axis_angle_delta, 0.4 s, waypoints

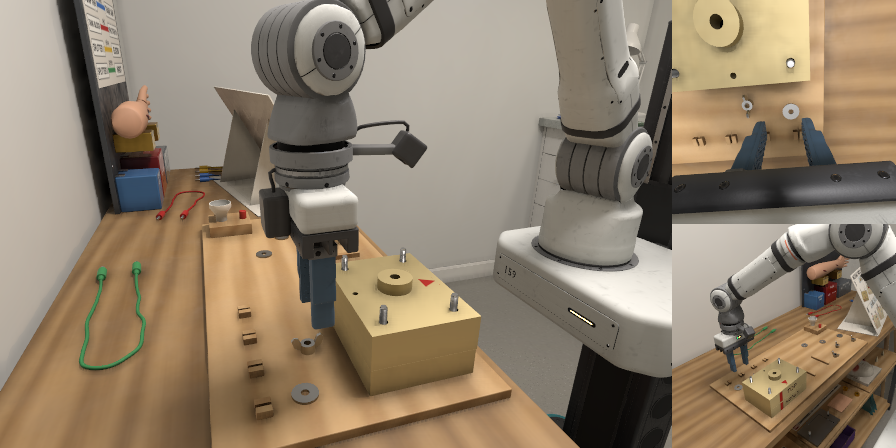R 595 171 113, -1 -1 -100, 2 100 -1, 38. Camera 692 520 328, -30 -89 -35, -95 32 0

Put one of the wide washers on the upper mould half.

position: 1.6 0.8 -4.4; rotation: 0.40 -0.92 -0.01 0.4
